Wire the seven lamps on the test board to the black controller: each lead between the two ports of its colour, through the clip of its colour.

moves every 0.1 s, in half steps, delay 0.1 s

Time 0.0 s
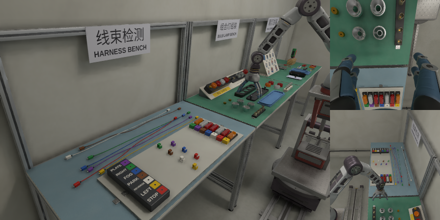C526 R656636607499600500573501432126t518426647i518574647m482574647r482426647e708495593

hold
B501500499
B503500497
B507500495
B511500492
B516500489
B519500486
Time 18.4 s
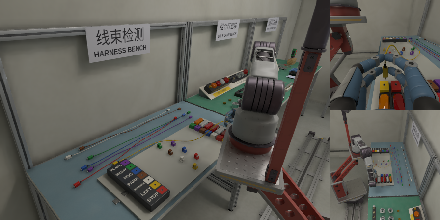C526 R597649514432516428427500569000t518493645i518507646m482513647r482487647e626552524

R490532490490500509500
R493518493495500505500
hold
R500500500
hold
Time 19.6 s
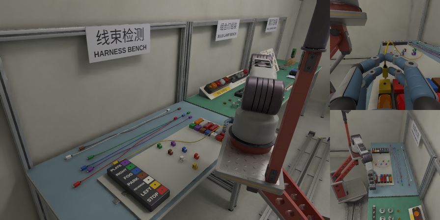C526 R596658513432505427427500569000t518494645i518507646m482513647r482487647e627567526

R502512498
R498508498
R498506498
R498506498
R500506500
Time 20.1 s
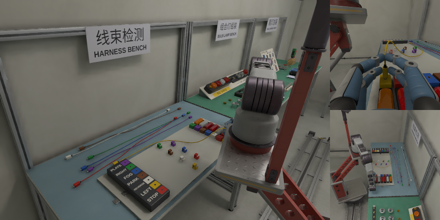C526 R597661513432505427427500568000t518494645i518507646m482513647r482487647e627570525

hold
R500504500
Rt500500499i500500499m500495498r500505498
Rt500494500i500506501m500497499r500502499
Rt500489501i500510502m500499500r500501500
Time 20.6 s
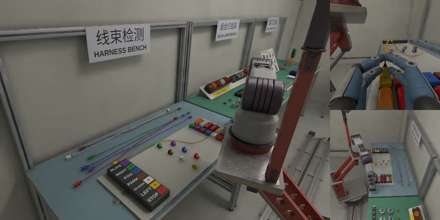C526 R597662513432505427427500568000t518494645i518507646m482513647r482487647e627571525

Rt500491501i500509501
Rt500496501i500505501
R502500502i500501500m500498499r500502499
Rt500502500i500499500
R504500503r500503499
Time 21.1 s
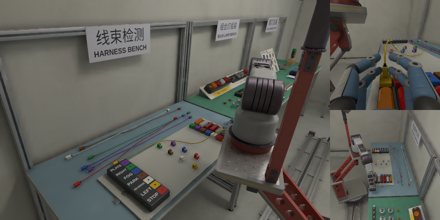C526 R597662513432505427427500568016t518484646i518516647m482514647r482486647e627571525

Rt500499500i500498499r500502499
Rt500502500i500495499
Rt500503500i500495499
Ri500495500r500501500
Rt500503500i500496500
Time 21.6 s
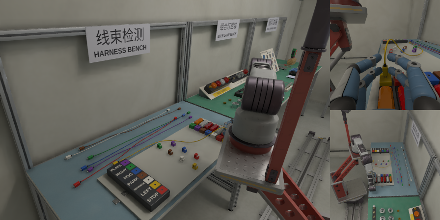C526 R597662513432505427427500568010t518487646i518512646m482514647r482486647e627571525

Rt500504500i500496500
Ri500495500
Rt500504500
Rt500504500i500497500
Rm500499500
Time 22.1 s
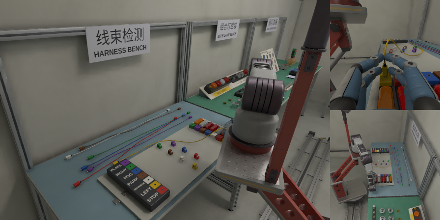C526 R597662513432505427427500568000t518492646i518506647m482514647r482486647e627571525

Rt500503498i500493497m500492497r500508497
Rt500502498i500494497m500493497r500507497
Ri500494497
Rt500508496i500486493m500486494r500515494
Rt500525485i500465475m500463477r500538477
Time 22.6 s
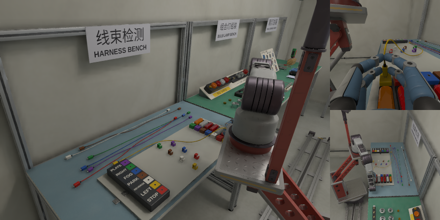C526 R597662513432505427427500568000t518492646i518505646m482513646r482486647e627571525

Rt500537471i500452452m500449455r500552454
Rt500540466i500450444m500446447r500554447
Rt500539467i500450445m500447448
Rt500538468r500553448
Rt500537469i500449445m500447449r500553449
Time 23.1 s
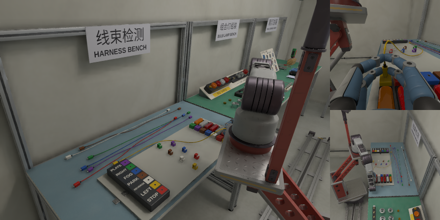C526 R597662513432505427427500568000t518496644i518504645m482511646r482489646e627571525

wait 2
R502504500
R502508502
R500508502
R500508500
R500506500
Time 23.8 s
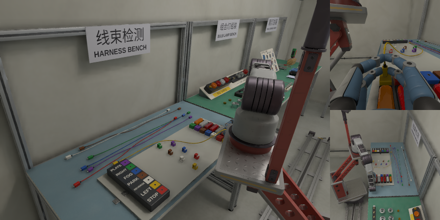C526 R597662513432505427427500568000t518496644i518504645m482511646r482488646e627572525

hold
hold
R502508500
R502512500
R500516500
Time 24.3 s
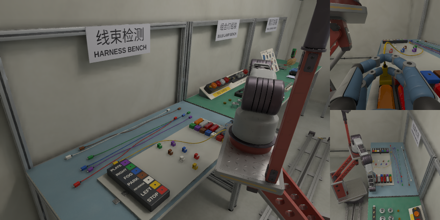C526 R597663513432505427427500568000t518496644i518504645m482511646r482489646e627573525

R500516500
R500514500
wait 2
R502506500t500536470i500450447m500448450r500553450
R502502500t500526481i500460466m500457468r500543468
R502500500t500505496i500488491m500483491r500518491
